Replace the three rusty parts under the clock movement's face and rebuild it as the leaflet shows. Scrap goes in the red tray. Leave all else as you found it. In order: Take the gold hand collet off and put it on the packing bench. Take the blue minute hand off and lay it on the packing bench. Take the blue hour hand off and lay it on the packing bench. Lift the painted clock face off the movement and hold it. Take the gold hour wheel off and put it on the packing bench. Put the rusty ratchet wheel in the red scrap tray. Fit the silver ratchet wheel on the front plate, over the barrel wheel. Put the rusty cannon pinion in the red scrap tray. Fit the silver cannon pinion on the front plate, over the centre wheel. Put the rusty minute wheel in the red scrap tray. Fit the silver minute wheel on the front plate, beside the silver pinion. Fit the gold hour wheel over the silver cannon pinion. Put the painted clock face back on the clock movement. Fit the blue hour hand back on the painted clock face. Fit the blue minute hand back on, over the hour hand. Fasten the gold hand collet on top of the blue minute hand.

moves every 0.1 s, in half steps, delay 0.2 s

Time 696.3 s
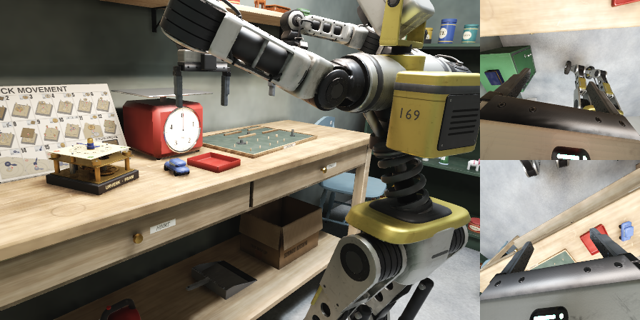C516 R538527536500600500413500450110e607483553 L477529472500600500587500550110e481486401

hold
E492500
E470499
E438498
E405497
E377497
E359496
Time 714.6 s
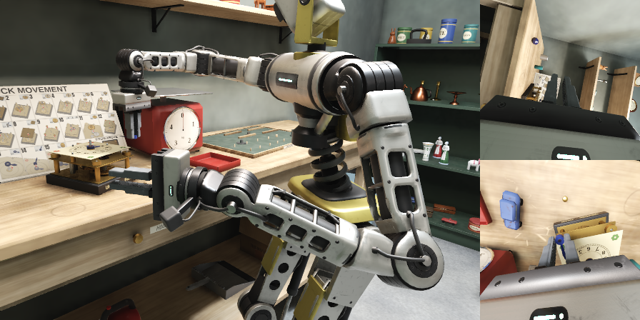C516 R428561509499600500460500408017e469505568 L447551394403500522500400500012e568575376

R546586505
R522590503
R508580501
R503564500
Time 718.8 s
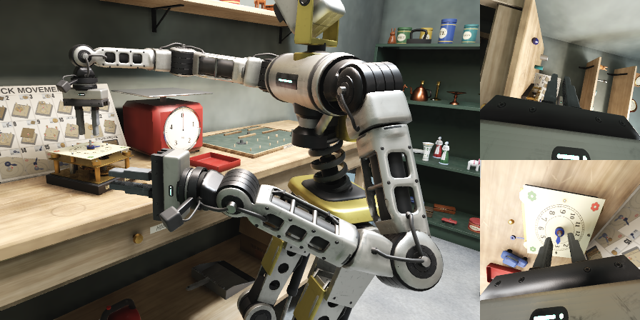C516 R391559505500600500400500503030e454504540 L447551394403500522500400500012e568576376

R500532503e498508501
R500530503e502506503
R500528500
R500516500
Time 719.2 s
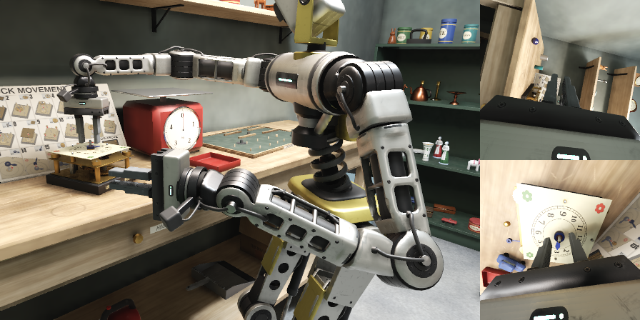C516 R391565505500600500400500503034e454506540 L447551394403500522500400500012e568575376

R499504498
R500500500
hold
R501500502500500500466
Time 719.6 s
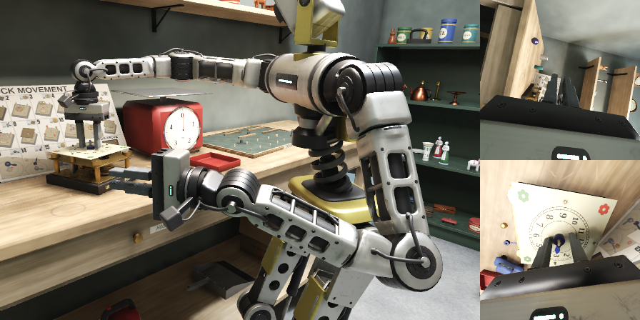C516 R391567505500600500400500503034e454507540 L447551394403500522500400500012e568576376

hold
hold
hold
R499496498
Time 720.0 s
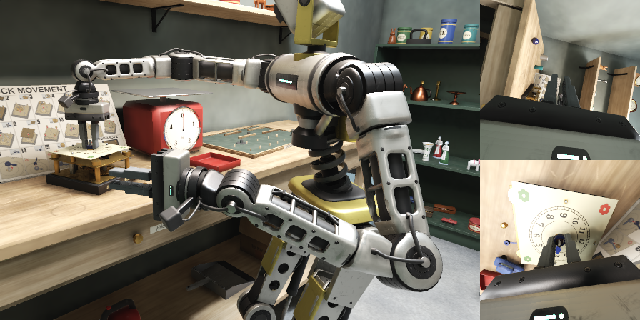C516 R391567505500600500400500503020e454507541 L447551394403500522500400500012e568576377

R500478500
R500456500
R502446499
R501444492
R507452472
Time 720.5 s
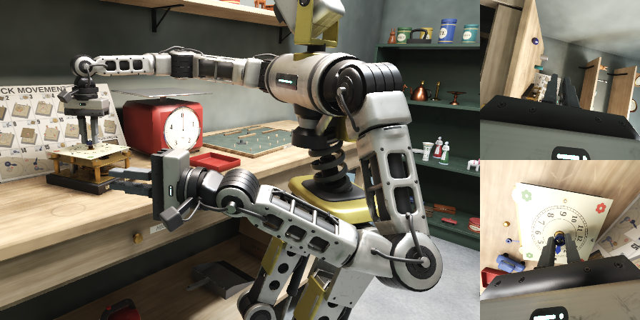C516 R391561505500600500400500503020e454504540 L447551394403500522500400500012e568576377

R514462449
R522492426
R524518412
R526530405
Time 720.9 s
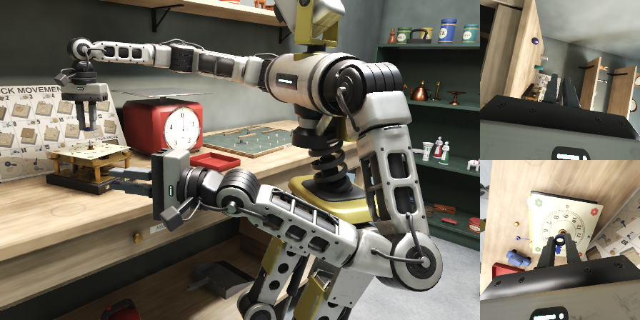C516 R393551497500600500400500503020e453500536 L447551394403500522500400500012e568576377

R527526402
R527520402
R526520405
R521544424
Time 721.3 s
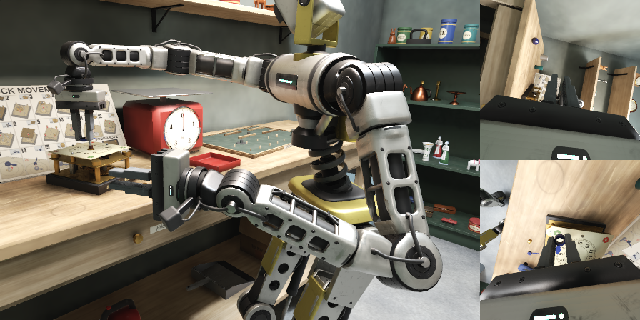C516 R399557477500600500400500503020e451503524 L447551394403500522500400500012e568576377

R514574449
R506592478
R502594493
R500582500
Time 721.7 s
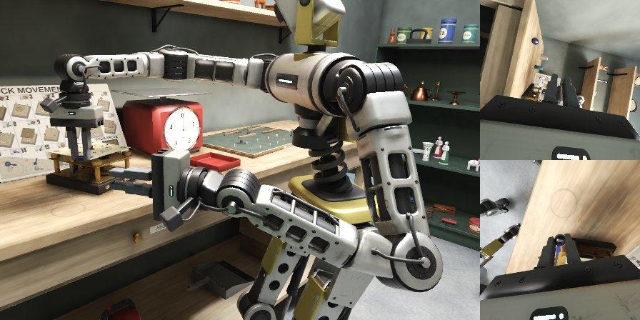C516 R403569462500600500400500503020e451510516 L447551394403500522500400500012e568576377

R499568498
R499554498
R500544500
R501536502
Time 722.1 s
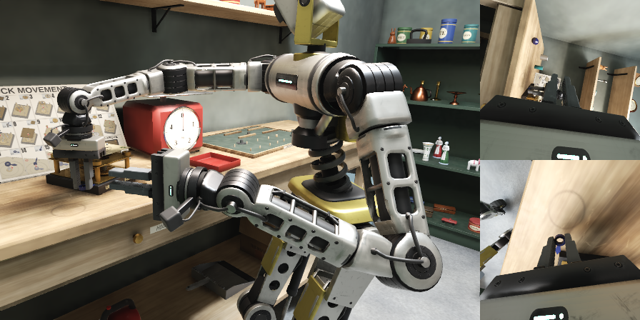C516 R403586462500600500400500503020e451518514 L447551394403500522500400500012e568576377

R501528502
hold
hold
R499500498
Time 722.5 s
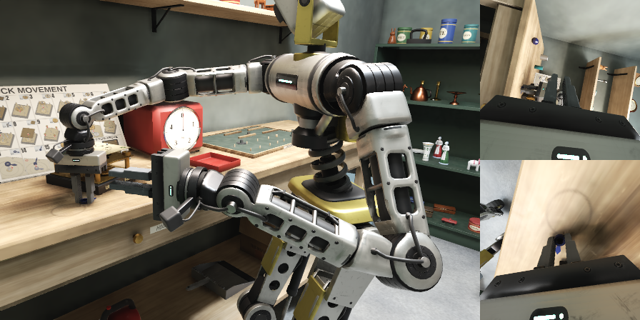C516 R403593462500600500400500503020e451521513 L447551394403500522500400500012e568576377

hold
R500500500
R500500500500500500514
hold
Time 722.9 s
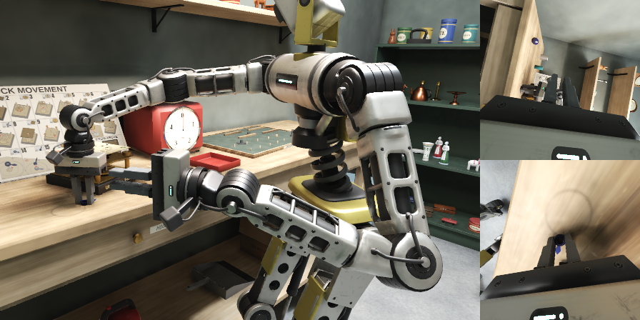C516 R403593462500600500400500503020e451521513 L447551394403500522500400500012e568576377

R500500500
hold
R500496500 L499500506
R500478500 L492504529500506500500
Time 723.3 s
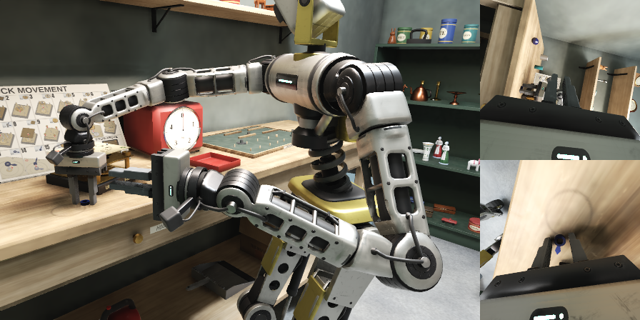C516 R403593462500600500400500503034e451521513 L447551394403500522500400500012e568576377

R500456500 L483510558500512500500
R498444501e498464511 L476514581500514500500
R500444500e499464508 L473514593500516500500
R500444500 L472516599500518500500
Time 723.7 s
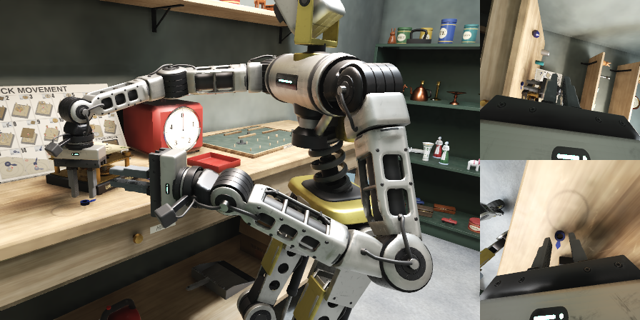C516 R403585462500600500400500503034e451516514 L444553405404500529500400500012e563578380

R502446499 L472516599500520500500
R500444500 L472516599500520500500
R498444501 L470516600499518498500
R500444500 L471516602499518498500
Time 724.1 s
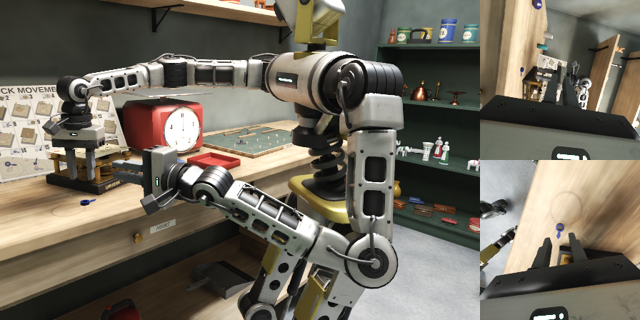C516 R403571462500600500400500503034e451510516 L436557429410500544500400500012e553580386

R501446502 L473516600500518500500
R500446500 L473516598500520500500
R500444500 L472516599500520500500
R500444500 L472516599500518500500
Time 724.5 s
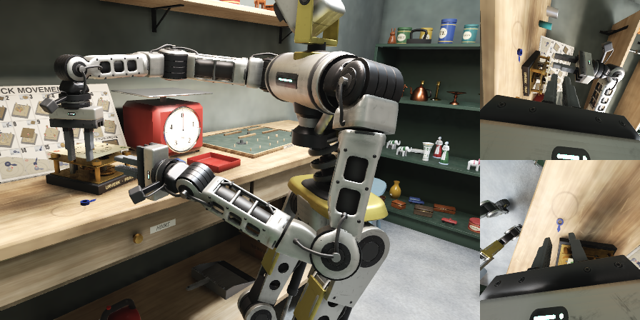C516 R403561462500600500400500503034e451504516 L431560448416500554500400500012e541581393

R500444500 L473516598500518500500
R500446500 L471516592500516500500
R500446500 L465516584500514500500
R500444497 L461516572499510498500
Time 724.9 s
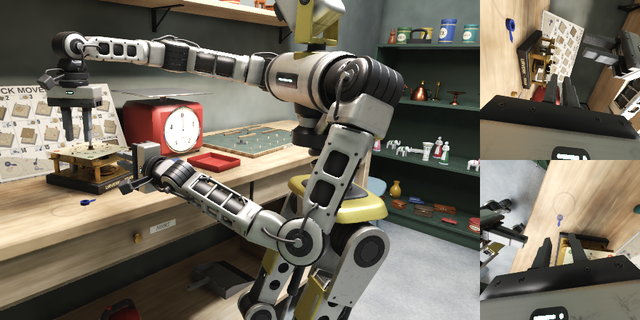C516 R403549462500600500400500503034e452498515 L425563470424500565500400500012e528578399

R500444497 L459516558499506498500
R500446500 L461514547
R500454503 L465512536
R500472500 L477508520
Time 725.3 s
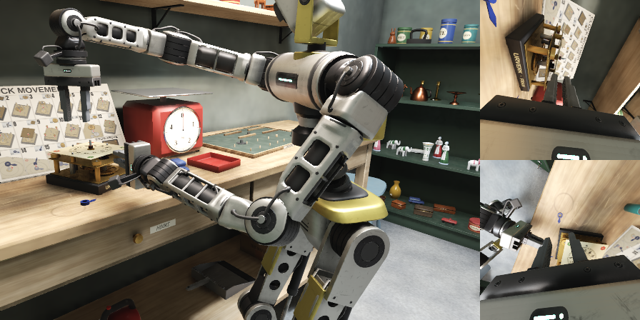C516 R403535462500600500400500503034e453493513 L415567484427500569500400500012e514571403

hold
hold
R500500500
L500500500
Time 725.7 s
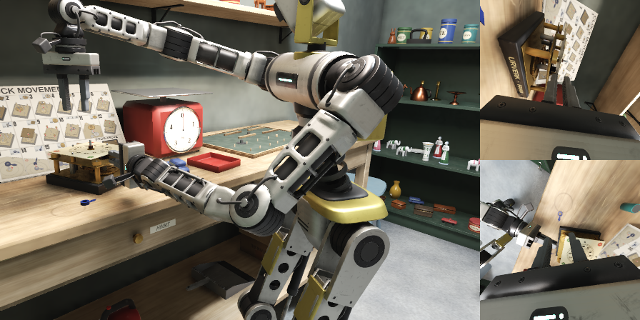C516 R403533462500600500400500503034e453491512 L413567486427500569500400500012e510568403

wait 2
L488500514
L475500526
L470500527
L474502522
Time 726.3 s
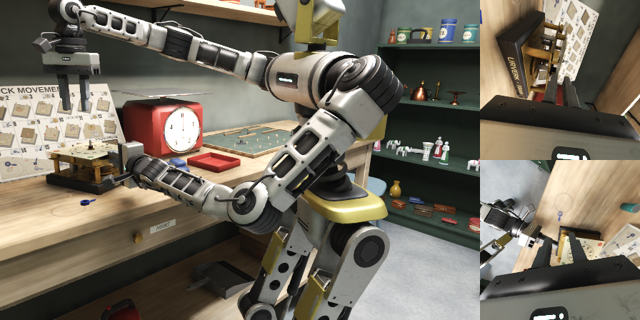C516 R403533462500600500400500503034e453491512 L411567489427500569500400500012e506564405

L477500520
L479500518
L479500518
L480500517
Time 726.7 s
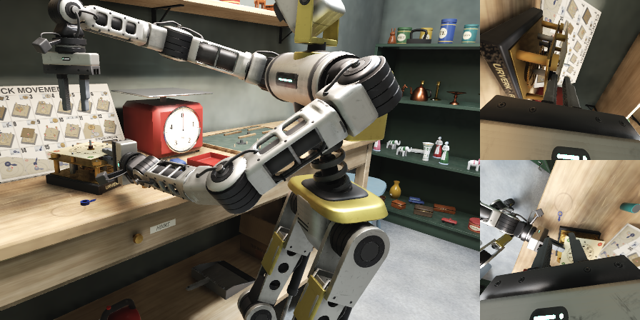C516 R403533462500600500400500503034e453491512 L405568494427500569500400500012e497554407

L487500512
L496500505
hold
hold
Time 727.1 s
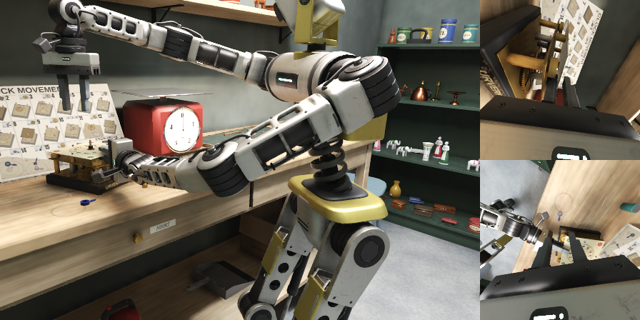C516 R403533462500600500400500503034e453491512 L403567496427500569500400500012e494550410

hold
hold
hold
L499500498
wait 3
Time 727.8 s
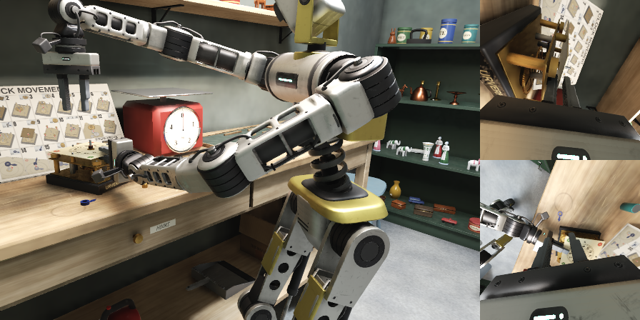C516 R403533462500600500400500503034e453491512 L403567496427500569500400500012e494550410

L500500500500502500488
hold
L499500498
hold
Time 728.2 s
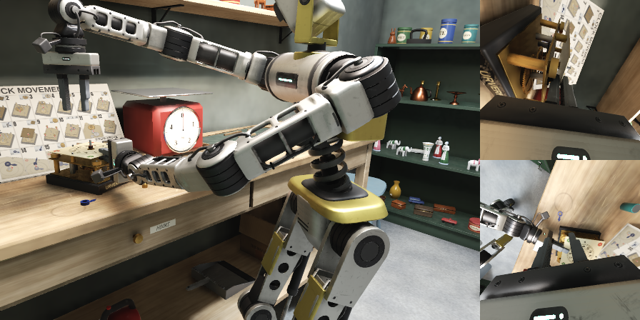C516 R403533462500600500400500503034e453491512 L403568496428501569500400501001e494549410

L502488499501498502500
L500472500
L500460500
L500452500
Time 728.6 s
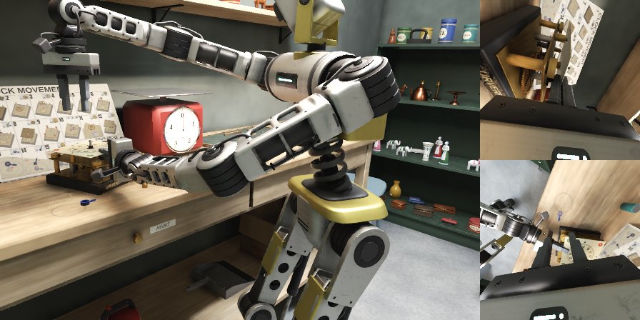C516 R403533462500600500400500503034e453491512 L403564496427501569500400501001e495551409

L504448502
L507446500502502503500
R501500502 L521456482
L544468455
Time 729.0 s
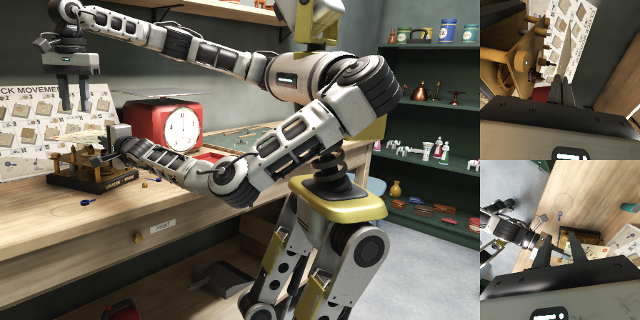C516 R403533462500600500400500503034e453491512 L403556496428501569499400501001e501559414

L563484435503498500500
R500498497 L573488425
L571492421501496502500
R500500500 L562494416501492502500
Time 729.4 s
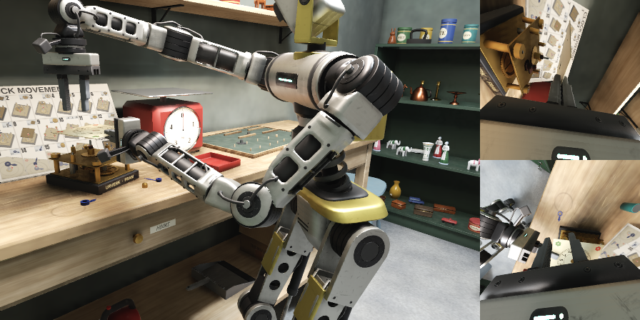C516 R403533462500600500400500503034e453491512 L415552483427501569499400501001e514572409

L551494409502488503500
L541494402502484503500
L535496396504482502500
L531496394504482502500
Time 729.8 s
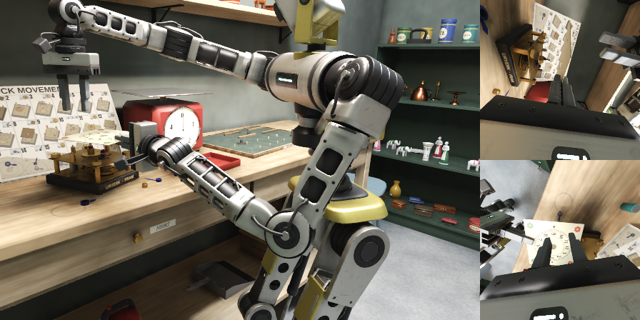C516 R403533462500600500400500503034e453491512 L427551460420501560499400501001e530579400

L531496394501482502500
L531496394501480502500
L532496396502480503500
L530496397502480503500
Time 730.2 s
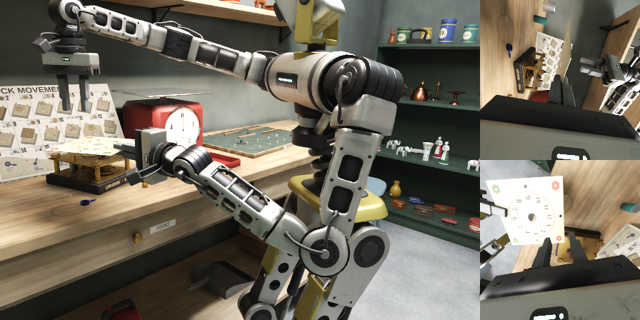C516 R403533462500600500400500503034e453491512 L434551437412501548499400501001e543581392

L531496394502480503500
L531496394504482502500
L531496394503482500500
L530496397501480502500
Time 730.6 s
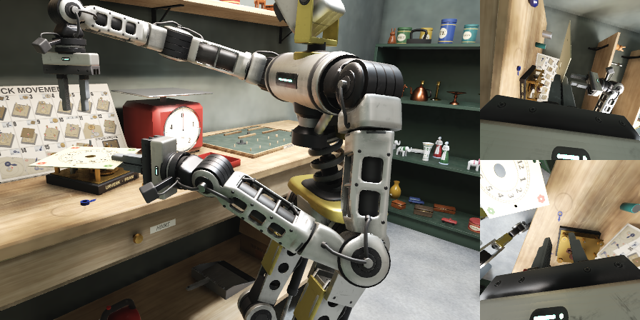C516 R403533462500600500400500503034e453491512 L440551416407501536499400500001e556580384

L526496408502482503500
L520496427502488503500
L513496450501492502500e525482474
hold
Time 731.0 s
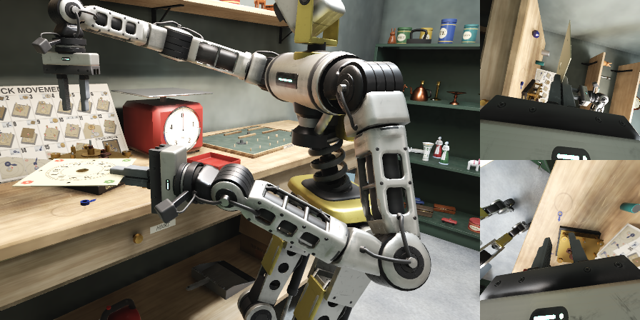C516 R403533462500600500400500503034e453491512 L446551397403501525499400500001e567576377

hold
L498498501500500503500
L500498500
L502498499
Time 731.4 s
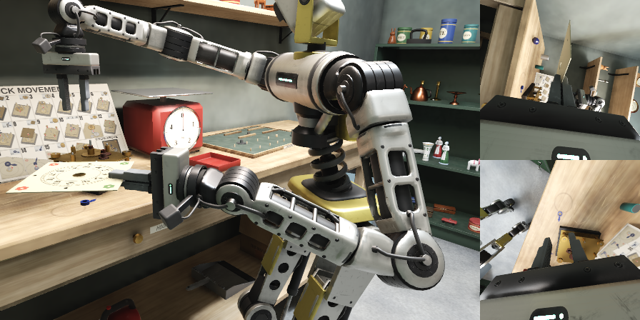C516 R403533462500600500400500503034e453491512 L447551394403501523499400500001e568574375

hold
R497504512500500500495
R490512540 L500498503
R482522566
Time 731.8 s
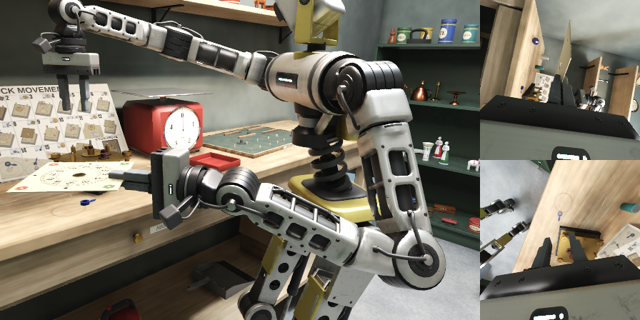C516 R403533463500600500400500503029e453492513 L447551394403501523499400500001e568574375

R477528582
R476530588
R476530591 L500498497
R476532591
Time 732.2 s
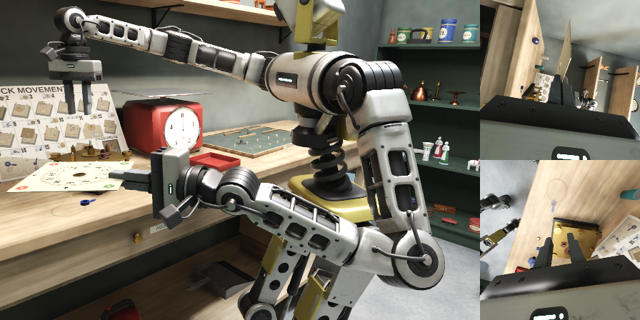C516 R398539479500600500400500503029e453495525 L447551394403501523499400500001e568574375

R475532589 L500498500
R479538581
R483546568 L500498503501500504500
R488550547
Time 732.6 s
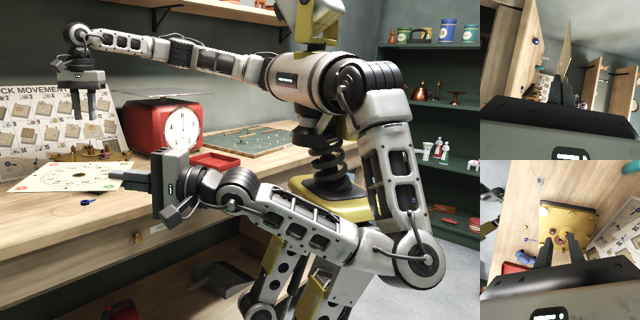C516 R393546498500600500400500503029e453499536 L447551394403501523499400500001e568574375

R492550526 L500498500501500502500
R497538510 L502498499
R501518504
L500498500
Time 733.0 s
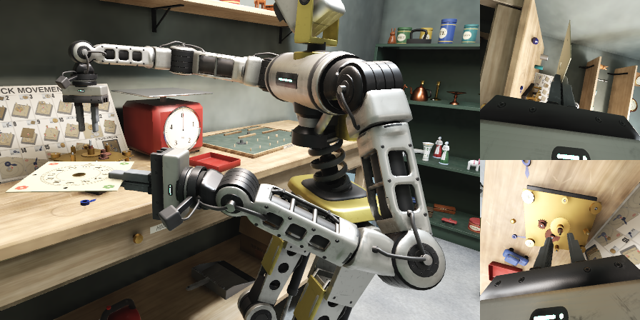C516 R391556505500600500400500503029e454503540 L447551394403500523500400500001e568574375

hold
hold
hold
R499518498
R499536498e499510498
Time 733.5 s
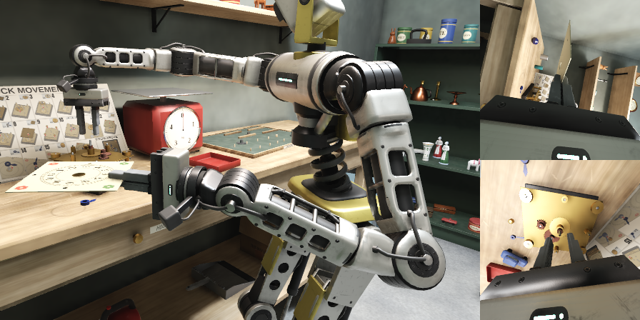C516 R391557505500600500400500503029e454504541 L447551394403500523500400500001e568574375

R500546500e501512502
R501542502
R501542502
R500538500
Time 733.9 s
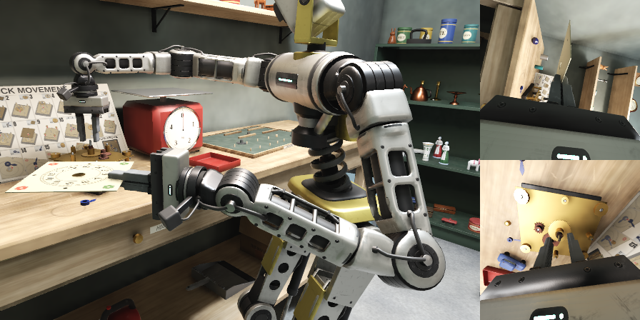C516 R391564505500600500400500503029e454506541 L447551394403500523500400500001e568575375

R500524500
hold
hold
hold
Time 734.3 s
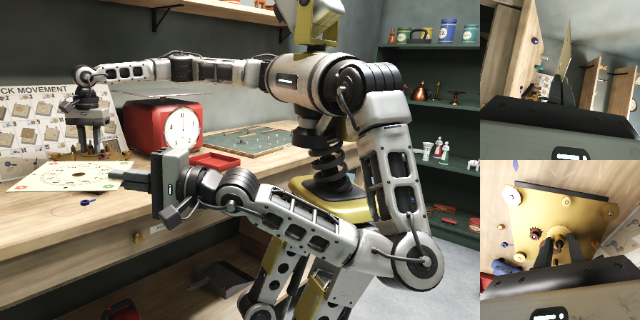C516 R391571505500600500400500503029e454509540 L447551394403500523500400500001e568575375

hold
R500498500500500500471
hold
R500500500
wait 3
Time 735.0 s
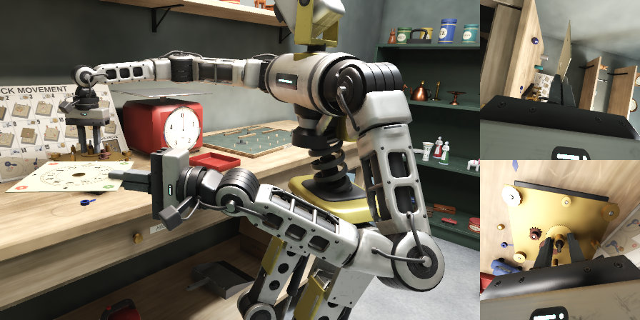C516 R391571505500600500400500503018e454509540 L447551394403500523500400500001e568575375

R501496502
R501478502
R500458500
R500448500
R500444500
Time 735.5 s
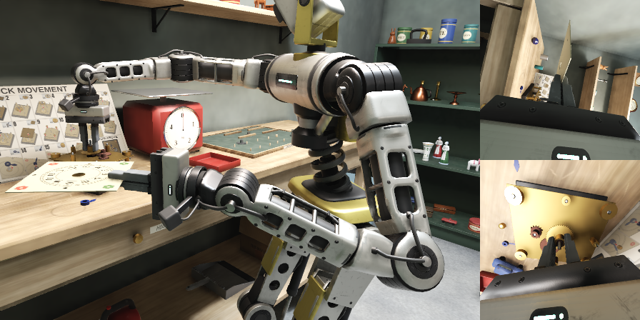C516 R391566505500600500400500503018e454507541 L447551394403500523500400500001e568575375

R501436502
R508432507
R528440527
R549458548
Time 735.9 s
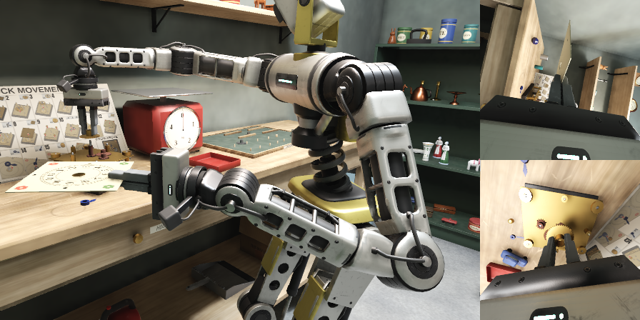C516 R392553506500600500400500503018e455501541 L447551394403500523500400500001e568575375

R563494563
R565528563
R558556557
R550572550
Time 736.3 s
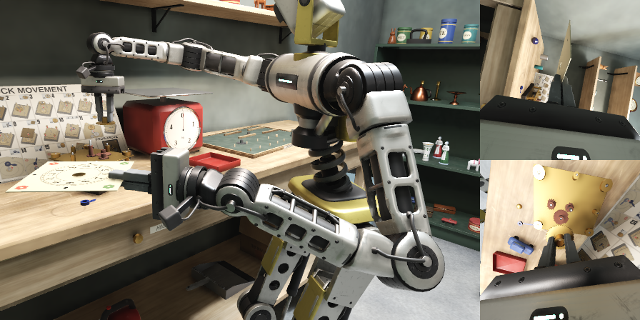C516 R404550518499600500400499503018e463501559 L447551394403500523500400500001e568575375

R543582540
R535588534e532524539
R531592532e524524529
R530590530e525524526
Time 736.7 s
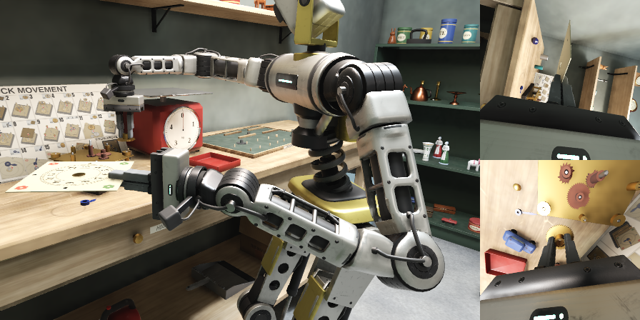C516 R414570527500600500400500503018e470507570 L447550394403500523500400500001e568575375

R525584526e519522518
R520572520
R514558515
R509542508
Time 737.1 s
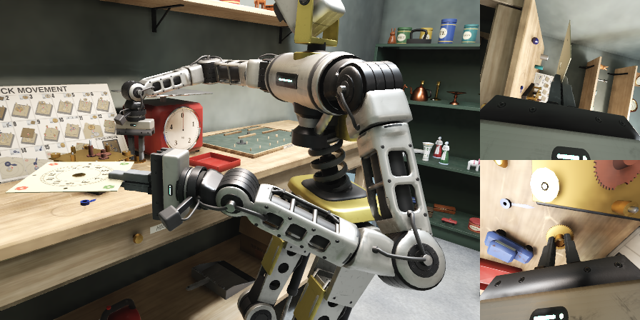C516 R418586532500600500400500503018e474512574 L447551394403500523500400500001e568575375

R505522504
hold
R500502500
hold
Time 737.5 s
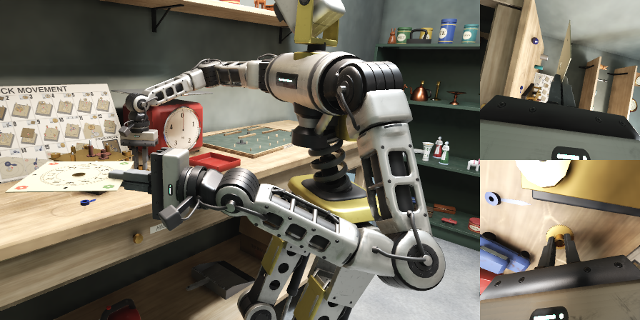C516 R420591533500600500400500503018e475513574 L447551394403500523500400500001e568575375

R500502500500500500511
hold
hold
hold
R500496500
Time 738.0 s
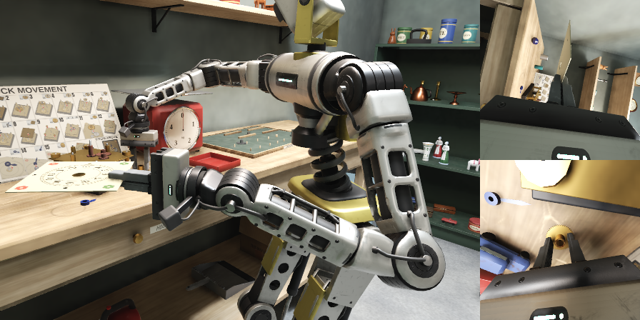C516 R420592533500600500400500503029e474514574 L447551394403500523500400500001e568575375

R500478500
R500458500
R500448500
R499446498
